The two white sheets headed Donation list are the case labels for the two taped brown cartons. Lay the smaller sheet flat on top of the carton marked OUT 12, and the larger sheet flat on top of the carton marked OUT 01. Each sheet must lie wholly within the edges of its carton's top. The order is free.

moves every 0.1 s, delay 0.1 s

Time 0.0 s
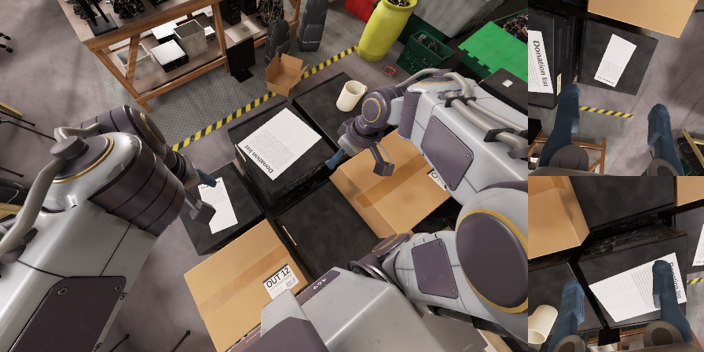C568 R550605304500600500416500446072e540524247 L462586274500600500416500446072e459528210

hold
R500498500 L500498500
R500492500e500491500 L500492500e500492500
R500482500e500483500 L500483500e500483500
R500473500e500475499 L500473500e501475500
R500468500e501472498 L500468500e503472499
R500468500e501472498 L500468500e503472499
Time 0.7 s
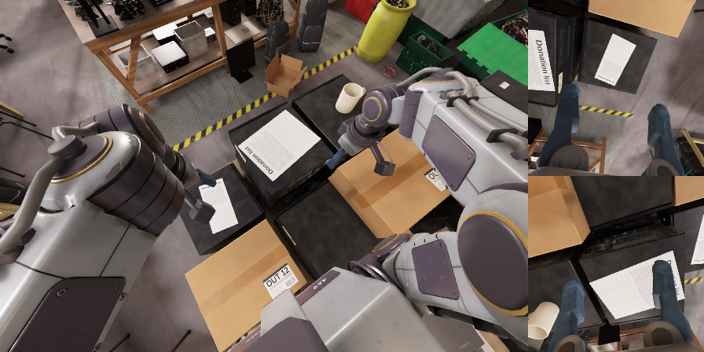C568 R553603305500600500416500446072e543523248 L465585275500600500416500446072e462527212

R500471500e501472499 L500471500e501473500
R500472500e500473500 L500472500e500473500
R500473500e500473500 L500473500e500473500
R500474500e500473501 L500473500e500473500
R500479500e499473503 L500478500e497474501
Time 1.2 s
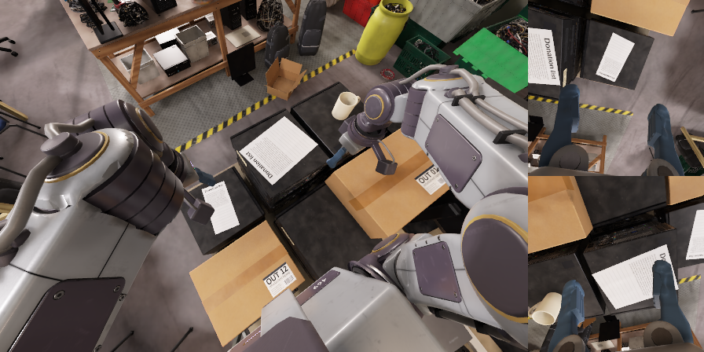C568 R547602305500600500416500445072e538522247 L460583274500600500416500445072e458526210

R500486500e498480504 L500486500e496480501
hold
hold
hold
hold
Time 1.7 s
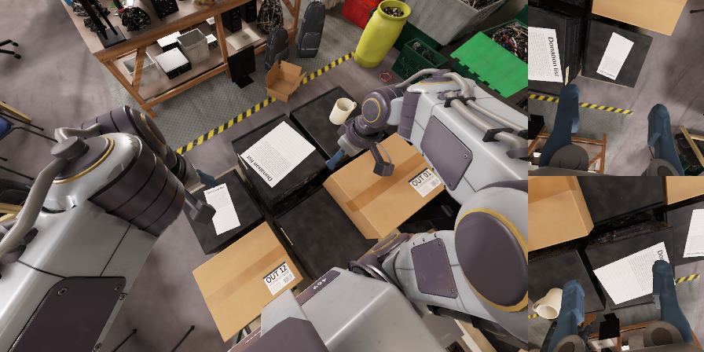C569 R551607301500600500416500446072e540526244 L462589271500600500416500446072e459530208

B500501498
B502504489
B504508475
B506513460
B508518447
B510522436
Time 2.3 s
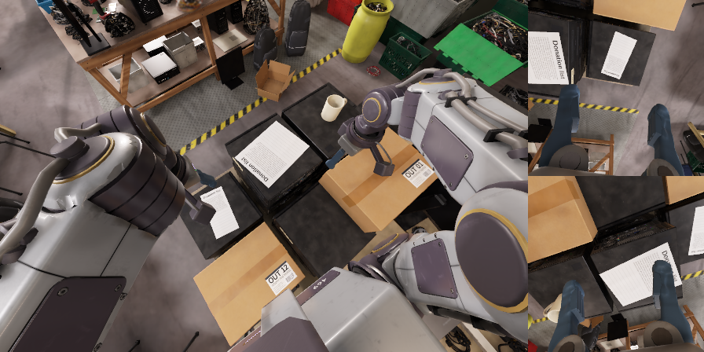C569 R549607302500600500415500447072e538526246 L461589273500600500415500447072e458530209

B511524429
B511525426
B512525426
B511523429
B510521436
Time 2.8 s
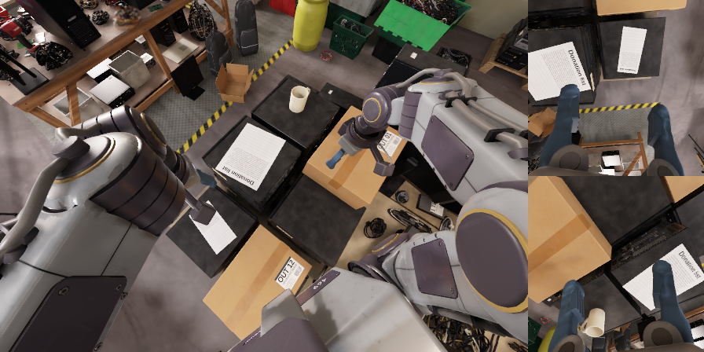C569 R553607304500600500414500449072e541526248 L464588277500600500414500449072e460530212

B508518445
B507514457
B504510472
B502505487
hold
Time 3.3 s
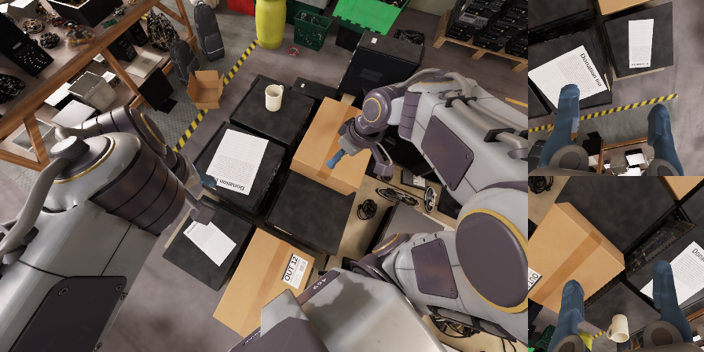C568 R551605306500600500416500446072e541524249 L463586276500600500416500446072e460528212

hold
hold
hold
R496504502500502500500
R490508503500504500500
R480517507500508499500
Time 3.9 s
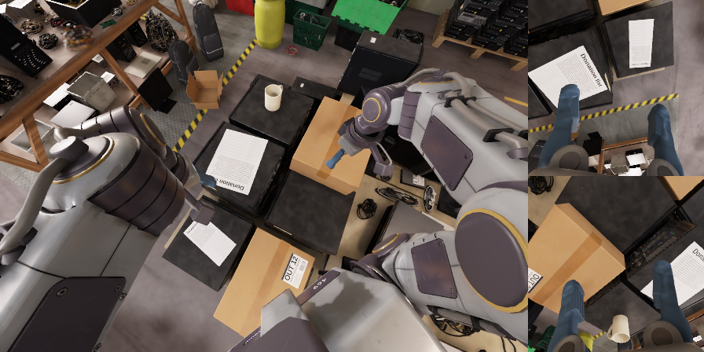C568 R551605306500600500416500446072e541524249 L463586276500600500416500446072e460528212

R470525511500512499500
R460535515500516499500
R452542519501519499500
R446547520501522499500
R443549520501523499500e483524541
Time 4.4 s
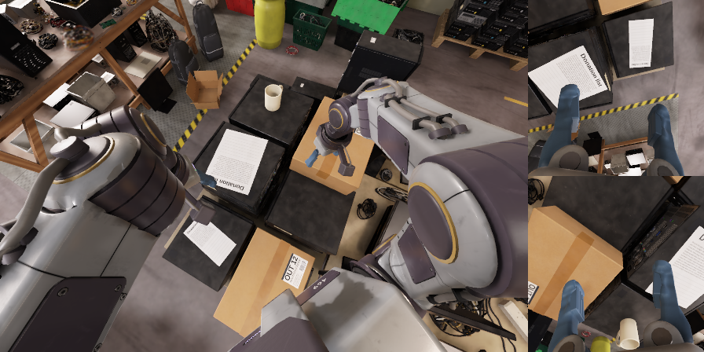C568 R538616311502600500408502461072e536527258 L463586276500600500416500446072e460528212

R442549520501523499500e483528542
R442549521501523499500
R442549521501523499500
R442549521501523499500
R443549520501524499500
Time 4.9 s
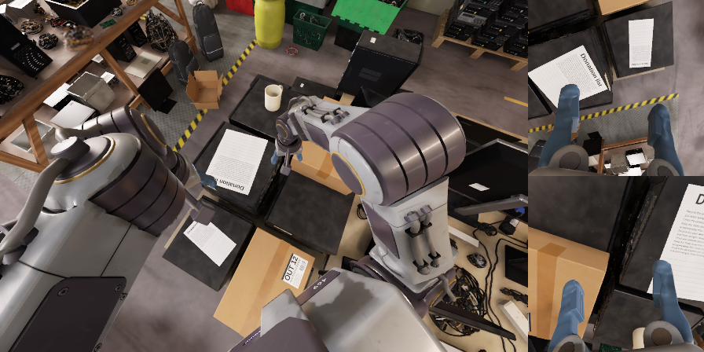C569 R518636318505600499400505492072e531540273 L466587274500600500416500446072e463528210

R445548520502524499500
R453546517502523499500
R462542514502520500500
R471541510501514500500
R478540508
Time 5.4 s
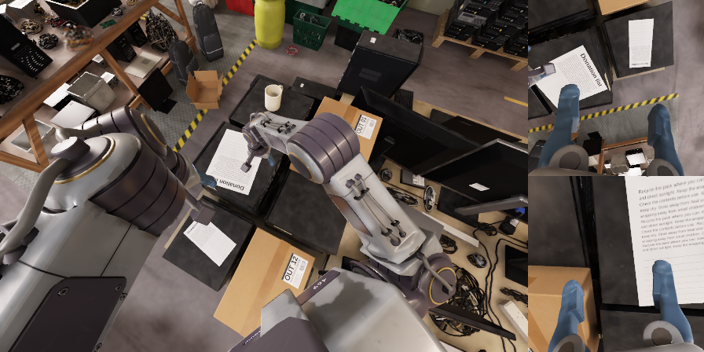C569 R498655325507600498403508524072e523561285 L466587274500600500416500446072e463528210

R485541506
R490541504
R494535503
R497527501
R499516501
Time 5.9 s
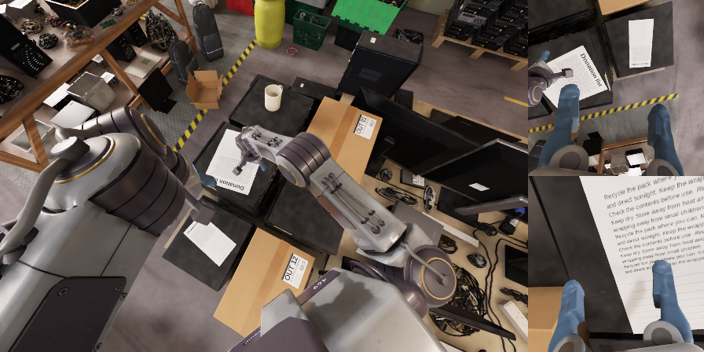C569 R491671327507600497405508530072e521579289 L466587274500600500416500446072e463528210

hold
hold
hold
hold
R500502500
R500505500
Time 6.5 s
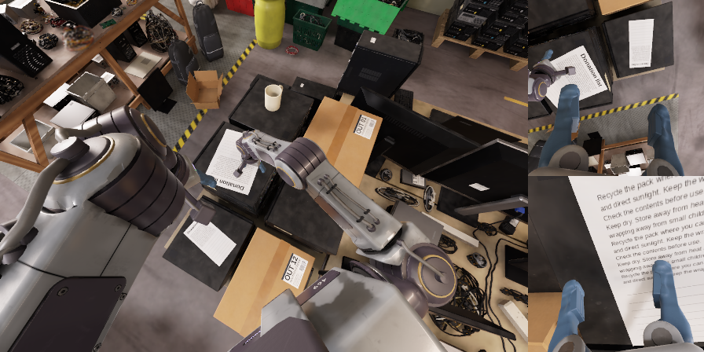C569 R491675327507600498405507530072e520582289 L466587274500600500416500446072e463528210

R500507500
R500507500
R500505500
R501505500
R503505499
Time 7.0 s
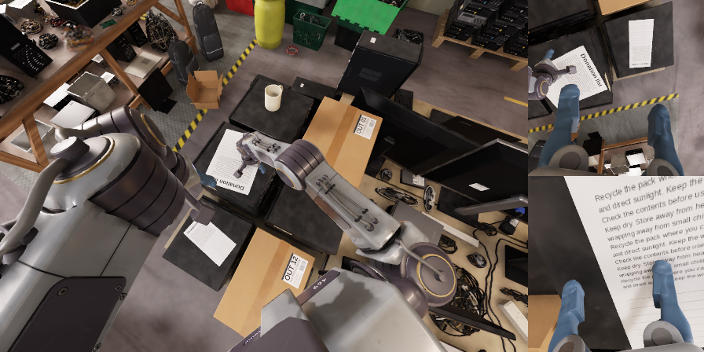C569 R491677328507600498405507530072e520584289 L466587274500600500416500446072e463528210

R506504497
R512504494500501499500
R521503490
R529502486499502498500
R534502483499502498500
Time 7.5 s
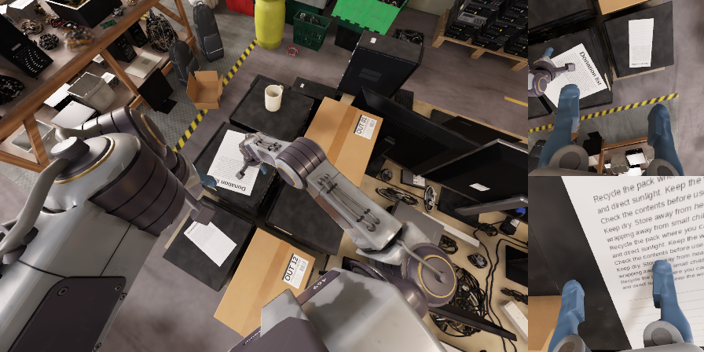C569 R493678327505600499405505530072e521582289 L466587274500600500416500446072e463528210

R536502482499502498500
R537502482499502499500
R536501482499502499500
R535501483499502498500
R530501485499502498500
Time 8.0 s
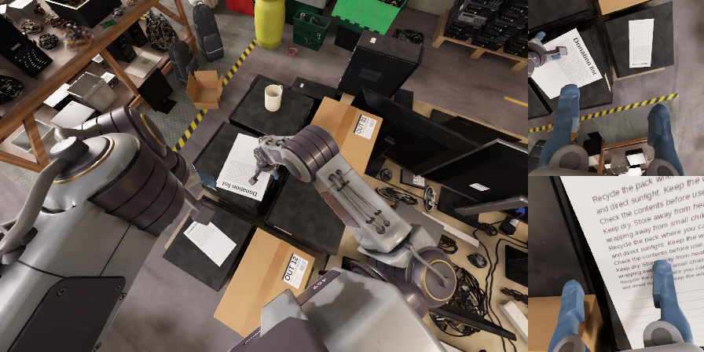C569 R506678320505600498406505533072e523572290 L466587274500600500416500446072e463528210

R524501488
R516502492
hold
hold
hold
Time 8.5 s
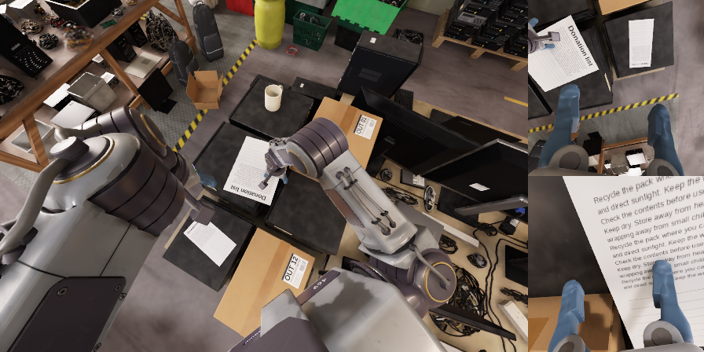C569 R514678317505600498406506534072e525569290 L466587274500600500416500446072e463528210

hold
R504501498501501502500
R504499497502501506500
R504498497504501512500
R502497499506501517500
R501498500508500520500
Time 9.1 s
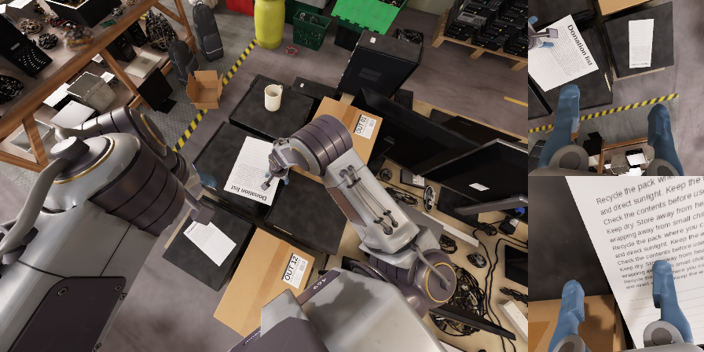C568 R513677318500600500406500535072e524567293 L463586276500600500416500446072e460528212

R500500500508500521492
R498502500508500522500
R497502500508501522482
R497502501509501523500
R497502501509500523479
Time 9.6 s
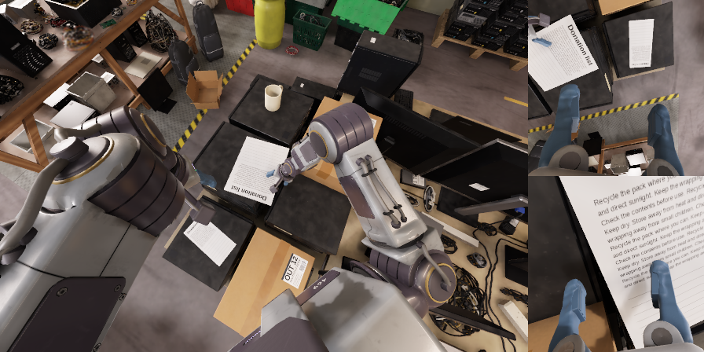C569 R515678316471595511411469534064e536566296 L466587274500600500416500446072e463528210

R497502502509500523500
R496502502509500522486
R495502502508500522500
R495501502508500522489
R497501502507500519500
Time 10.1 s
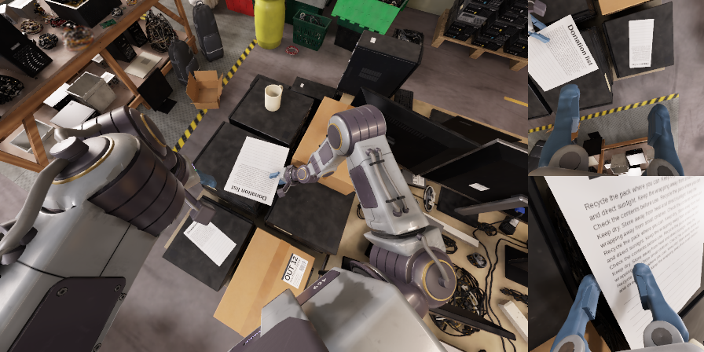C569 R514678316443579521426439528033e548575303 L466587274500600500416500446072e463528210

R498500502506501515500
hold
R499500501502500505500
hold
R500500500500500501472
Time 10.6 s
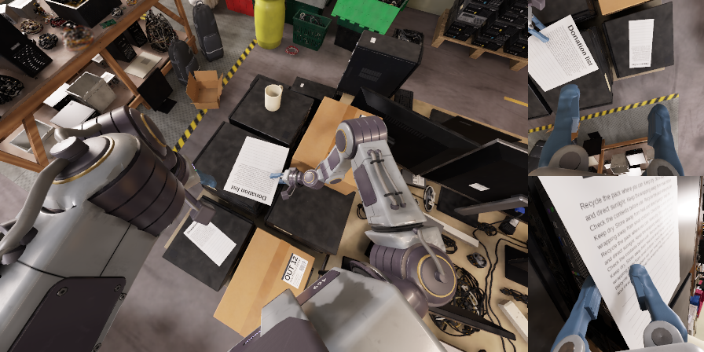C569 R513679317430566527439425524028e555584306 L466587274500600500416500446072e463528210

R500500500500500500500
hold
hold
hold
hold
hold
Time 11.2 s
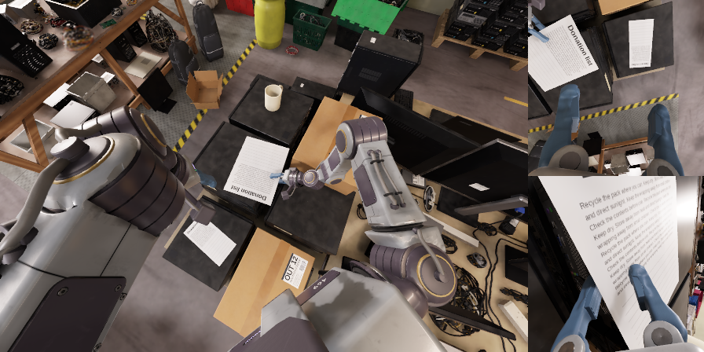C569 R513679317429565527439424523025e555585306 L466587274500600500416500446072e463528210

hold
hold
hold
hold
hold
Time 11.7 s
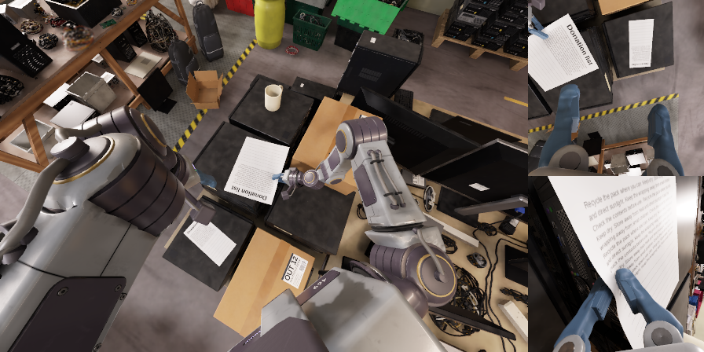C569 R513679317429565527439424523001e555585306 L466587274500600500416500446072e463528210

hold
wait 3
R500495500499500498500
R500488501498500495500
R500475503496500490500
R500464505494500486500
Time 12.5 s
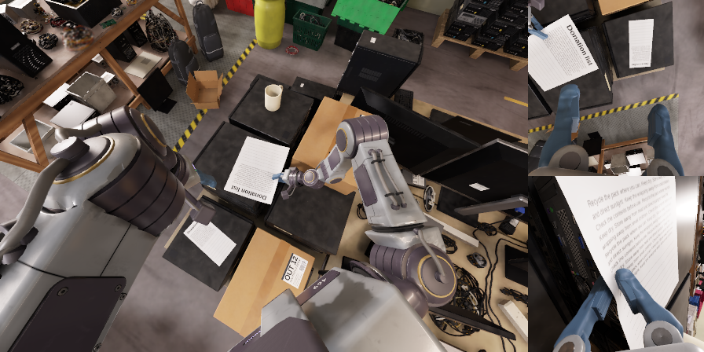C569 R513677317430567527438425524001e555582306 L466587274500600500416500446072e463528210

R500454508493500482500e473426474
R502448509492500479500e471424464
R503444509491501476500e472427455
R504442509491502475500e477436451
R504442509491502475500e481447451
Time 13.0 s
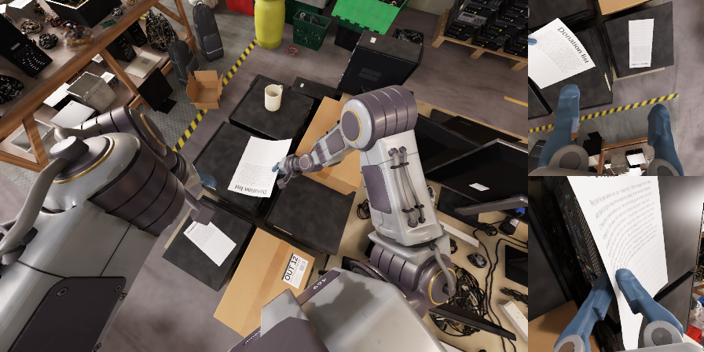C568 R510659321448583519422445530001e543555297 L463586276500600500416500446072e460528212

R505442510491502476500e484459455
R507445511491501476500e487471463
R511448513491501476500
R516453515491501476500
R523457518491501477500
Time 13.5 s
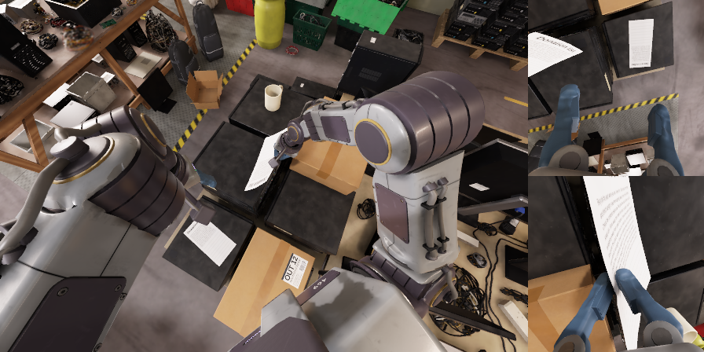C568 R512637325479597508410477536001e537538281 L463586276500600500416500446072e460528212

R534463525493502483500
R546468532496503490500
R555479537498503496500
R561488538499503499500
R563496538500503499500
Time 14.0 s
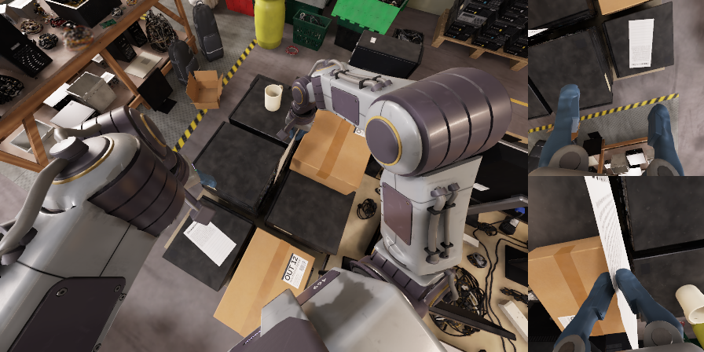C568 R526622336499600500408499540001e540537281 L463586276500600500416500446072e460528212

R565500539500503500500
R565502539500503499500
R566503539500503500500
R566505538501504499500
R566508535501504500500
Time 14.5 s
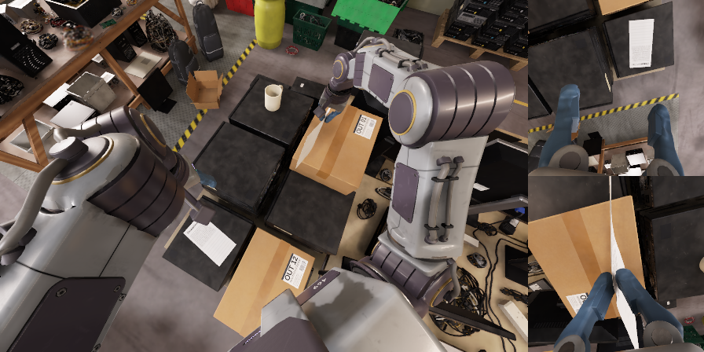C568 R552621351500600499410500544001e553543291 L463586276500600500416500446072e460528212

R561515528502503502500
R556524520503503504500
R548533510505502507500
R542541501506501509500
R535546493507501510500
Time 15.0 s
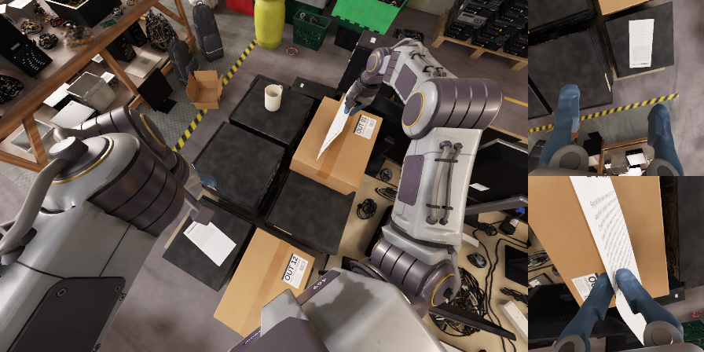C568 R576628362496600501412496548001e569554300 L463586276500600500416500446072e460528212

R530549489507501511500
R526547487507501511500
R523544487507501511500
R521539488507501510500
R518535490506500510500
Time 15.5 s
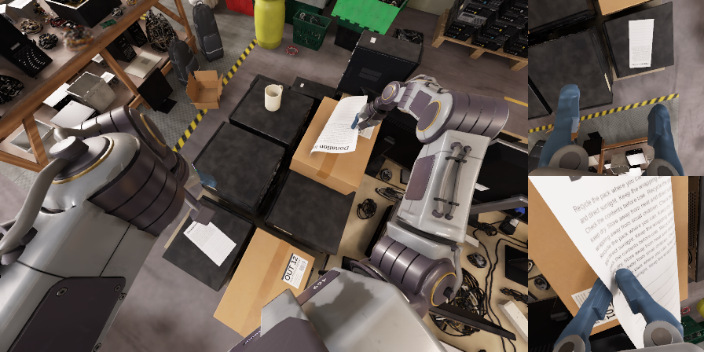C568 R589647358481598510415478548001e582562300 L463586276500600500416500446072e460528212

R517533491506500510500
R517532491506500510500
R517533490506500510500
R517531491506500510500
R515527492505501509500
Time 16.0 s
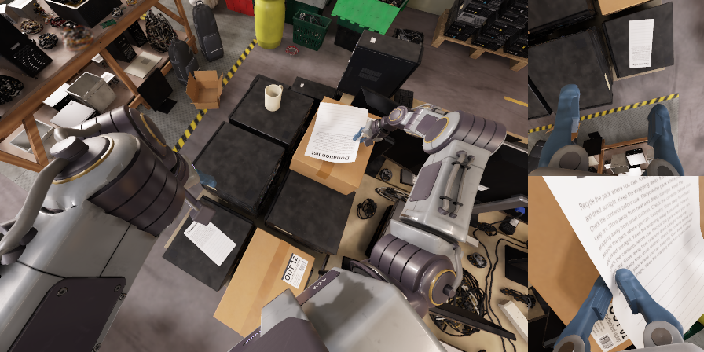C568 R596661354467593518419463545001e593573299 L463586276500600500416500446072e460528212

R512521493504501507500
R508513496
R504506498502500502500
R502502500
hold
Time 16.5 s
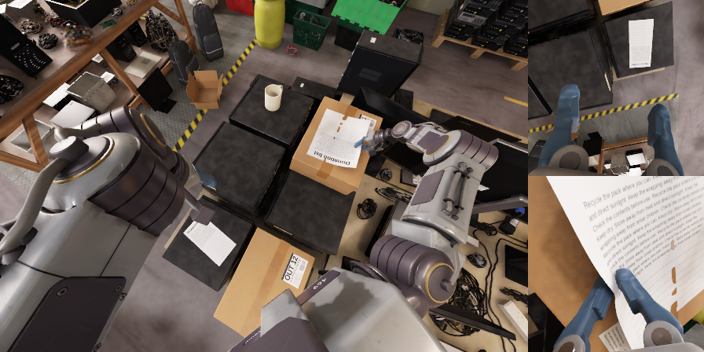C568 R600669352459588523423453543001e601582296 L463586276500600500416500446072e460528212

hold
hold
hold
hold
hold
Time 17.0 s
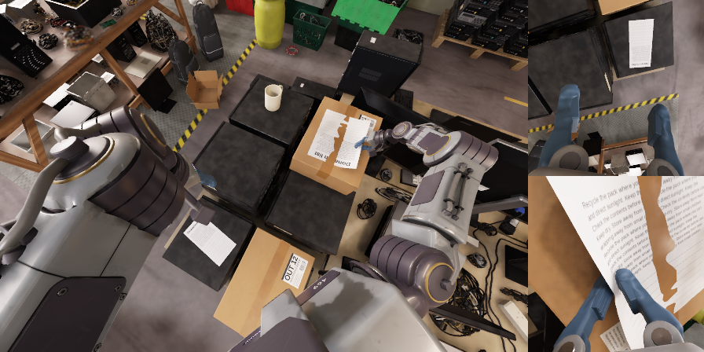C568 R601669352459588523423453543001e601583295 L463586276500600500416500446072e460528212

R500500500500500500514 L498506499
L496513497500499500500
L492527494500498500500
L489541490500496501500
L485556487499495501500
R500500499500500499504 L482566484499495501500
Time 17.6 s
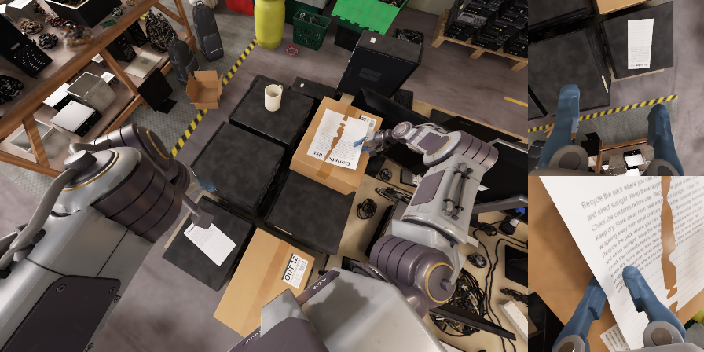C568 R601669352459588523423453543015e601583295 L461594274500600500417500444072e455529212

R505500497498500497500 L480572483499494501500
R512498493496500494509 L479574482499494501500
R518495490494500490500 L479575481500494501500
R520487489493500487524 L480575481500494501500
R516472491491500484500 L479575481500494501500
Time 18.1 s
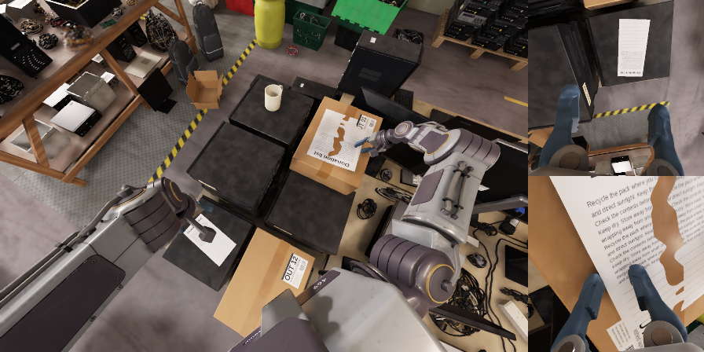C568 R604669350464591520421459545028e600581296 L453623268498600498422497438072e442537217

R512456494490500482534 L479575482499494501500
R508445497490500482500 L479575482499494501500
R506443498490500482524e461457504 L479575482500494501500
R504452498492500486500e467468502 L479575482500494501500
R502465498493500489500 L478576482500494501500
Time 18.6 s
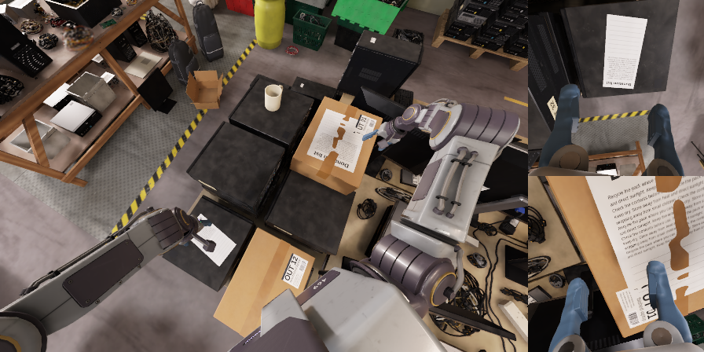C568 R608652347486599508414484548066e588564299 L444654260498600496427496431072e432552226

R501479499 L478576482500494501500
L478576482500494502500
L478574482500493502500
L479572483499494502500e491562503
L482565486500494501500e495557499
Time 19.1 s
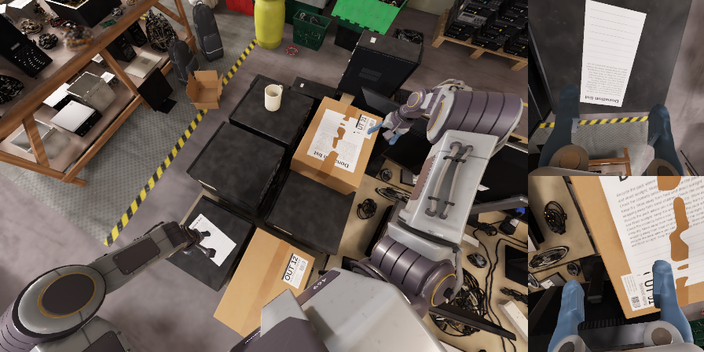C568 R609643347495600503413495549072e582559299 L436685253497600495434494425072e427575232

L485557488500495501500e499552498
L489550492e504544498
L492547495e507543498
L494546497
L495543498
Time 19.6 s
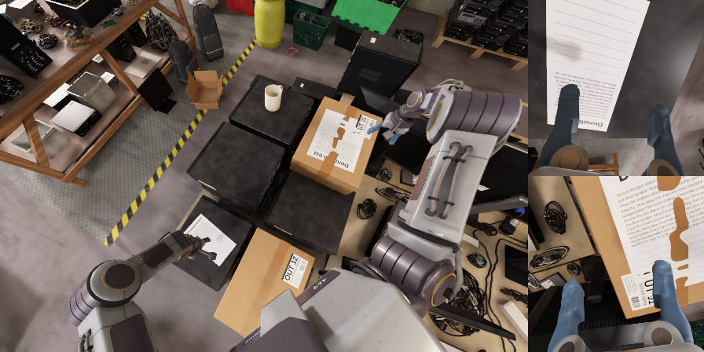C569 R612644346495600502413495548072e585559297 L433709246496600494439493421072e430597230

L497536499
L498527500
L499516501
hold
hold
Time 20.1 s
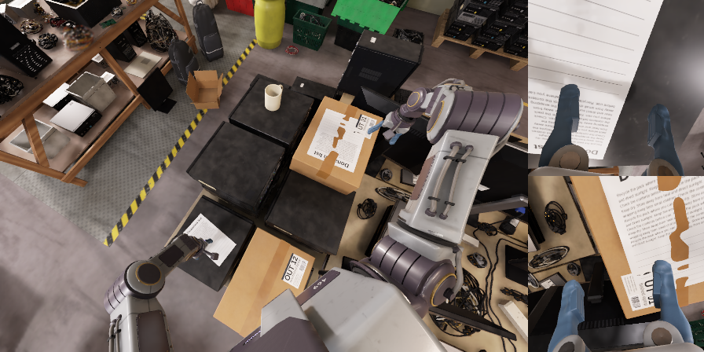C568 R609643347495600502413495549072e582558299 L429722247496600494439493421072e431610230

hold
hold
L500502500
L500506500
L500508500
L500507500
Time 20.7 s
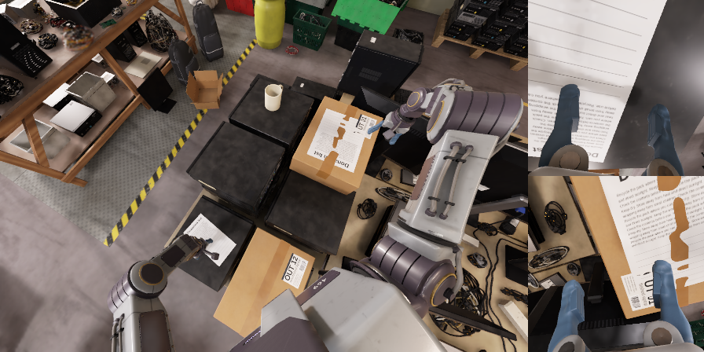C568 R609643347495600502413495549072e582559299 L429723247496600495439493421072e431611230

L500505500
L500504500
L500504498
L499504494
L497503487499499501500
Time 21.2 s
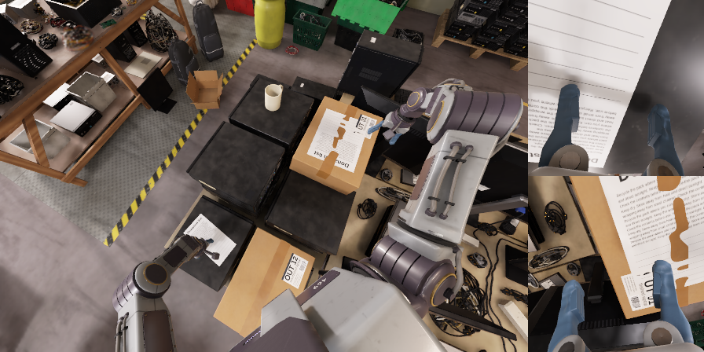C568 R609643347495600502413495549072e582559299 L429725247496600495439494421072e432613230

L495502477
L492502467498498501500
L491501462498498501500
L491501460498498501500
L491501460498498501500
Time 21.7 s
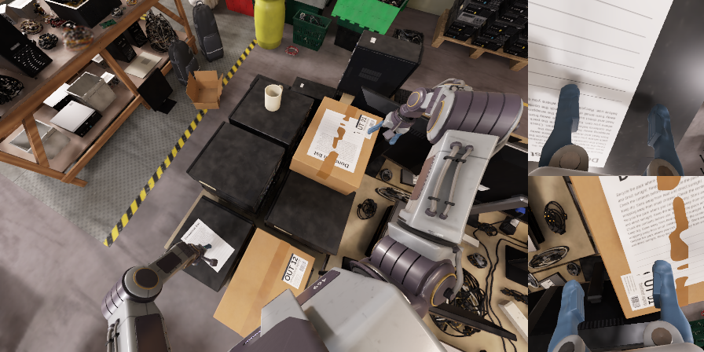C568 R609643347495600502413495549072e582559299 L427725240496600496440494420072e428612227

L491501460499498500500
L491501461499498500500
L490501460499498500500
L491501461499498500500
L491500462499498500500
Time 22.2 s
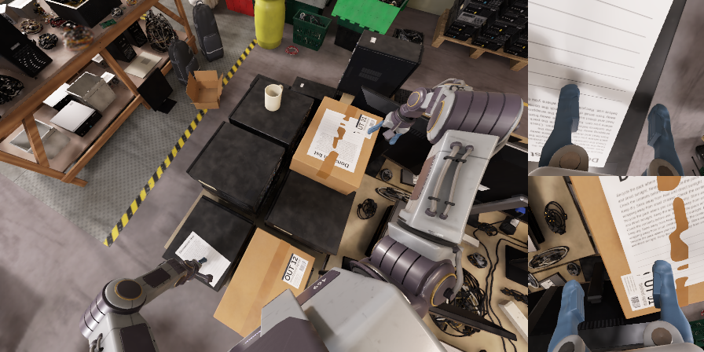C568 R609643347495600502413495549072e582559299 L424725225496600495443494418072e421610221

L491500463499498501500
L492500468499498501500
L494501476499498500500
L496501484
hold
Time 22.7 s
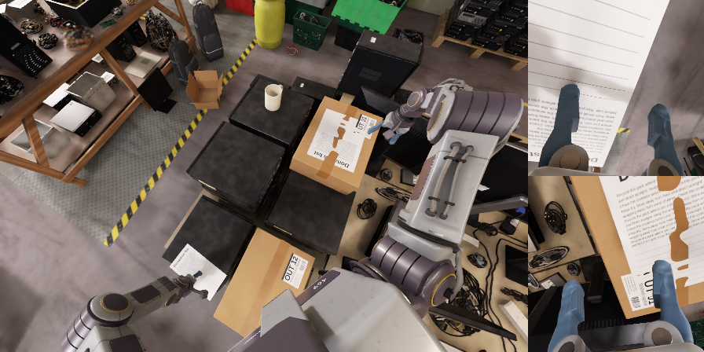C568 R609643347495600502413495549072e582558299 L420725212496600495445494417072e416609215

hold
hold
hold
L500500498502500499500
L501499498505500497500
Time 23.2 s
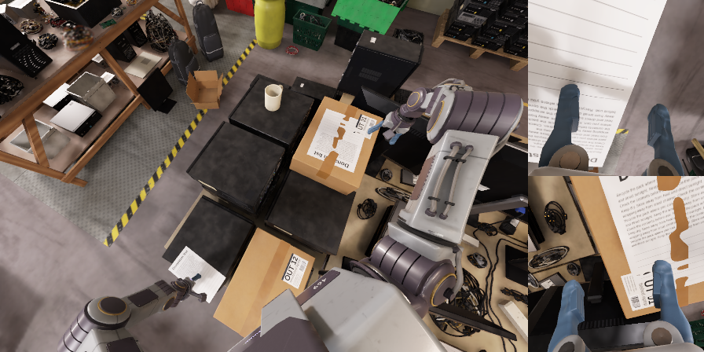C568 R609643347495600502413495549072e582559299 L420725210497600495446494416072e416609213

L501498498510500493500
L501497499515500490500
L500498500518500489500
L500500501519500488492
L501502502520500488500
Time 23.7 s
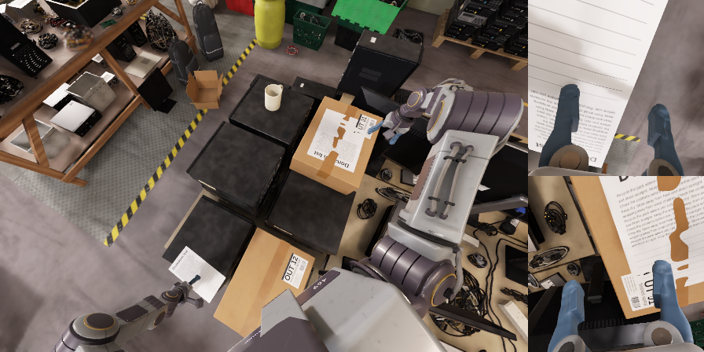C568 R609643347495600502413495549072e582558299 L420725209508599511446513417072e412609206

L501502502520500487482
L501502502521500487500
L501501503521500487479
L502501504521500487500
L502501504520501487486
